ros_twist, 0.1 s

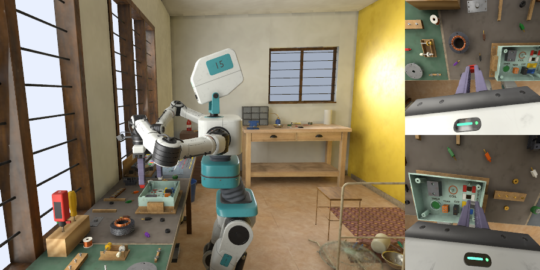R 380 -78 127, 0 0 -100, -1 -100 0, 13. L 380 261 203, 0 0 -100, 16 -99 0, 13. Base. Camera 43 1364 576, 6 -99 -15, -100 -6 -2

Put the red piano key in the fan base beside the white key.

right_twist: {linear: {x: -0.005, y: 0.043, z: -0.039}, angular: {x: -0.04, y: -0.03, z: 0.09}}
right_gripper: {position: 0.000}
left_twist: {linear: {x: 0.000, y: 0.000, z: 0.000}, angular: {x: 0.00, y: 0.00, z: 0.00}}
left_gripper: {position: 0.000}
cmd_vel: {linear: {x: 0.000, y: 0.000}, angular: {z: 0.00}}
